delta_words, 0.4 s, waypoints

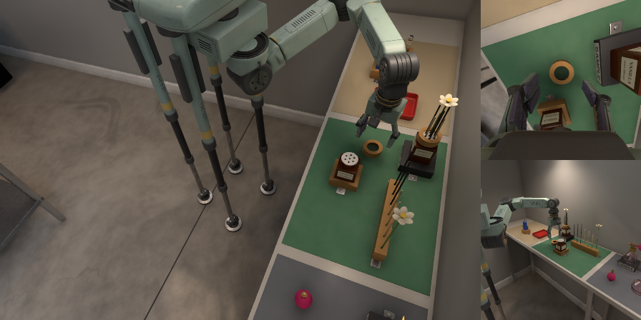R 304 791 625, -1 100 0, 78 0 -63, 76. Base. Camera 868, -10 81 58, 99 12 0

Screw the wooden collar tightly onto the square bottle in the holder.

R right 3 down 20 away 4 ccw 8 B500500500
